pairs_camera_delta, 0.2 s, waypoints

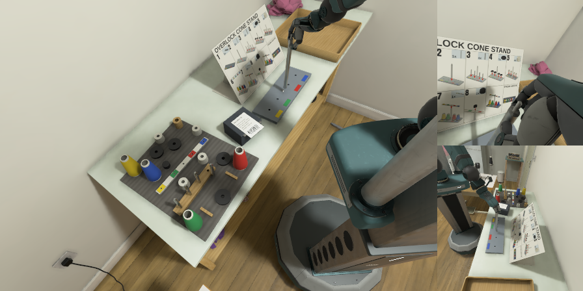R 277 -389 902, -18 52 84, -4 -85 52, 5, tips 18 32 107, 18 59 108, 6 45 64. Base. Camera 1636, -11 -54 -83

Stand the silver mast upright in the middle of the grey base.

position x=-3 y=+2 z=+6 rotation rx=-0.3 ry=+0.2 rz=+0.1 grip=-5 thumb thumb_x=+0 thumb_y=+3 thumb_z=-2 index index_x=+1 index_y=-5 index_z=-3 middle middle_x=+0 middle_y=-1 middle_z=+0 | base forward=+0 left=+0 turn_left=+0.0
